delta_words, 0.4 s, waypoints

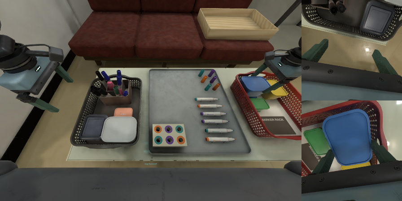R 531 377 318, 0 100 -1, -2 1 100, 91. L -302 282 191, 0 100 0, 1 0 -100, 110. Base. Head 0 60. Camera 466, 0 87 50, 100 0 0

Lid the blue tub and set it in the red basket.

R left 1 down 11 tipaway 0 close 11 L right 0 B500500500 E500500
